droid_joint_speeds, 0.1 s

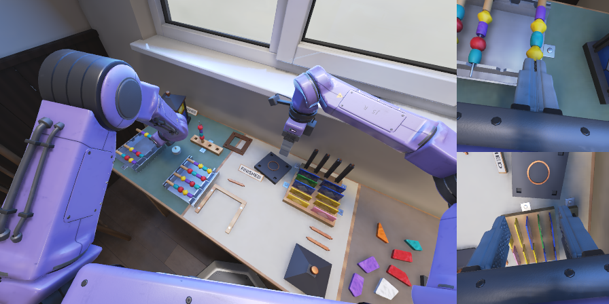R joints 96 38 92 95 57 117 -47, 521 -140 182, 0 0 -100, 91 -42 -1, 60. L joints 128 -7 -3 96 -61 -43 -37, 583 370 73, 30 65 -69, 91 -42 0, 1. Torso joints 676. Base. Head 7 52. Camera 125 9 625, 61 8 -79, 12 -99 0

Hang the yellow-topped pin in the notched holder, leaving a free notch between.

[0.00, -0.01, 0.00, -0.01, 0.00, 0.00, -0.01, 0.36, -0.30, -0.10, -0.07, -0.12, -0.10, 0.11, 0.20, 0.99, -0.001, 0.000, 0.000, 0.00, 0.00, 0.00]
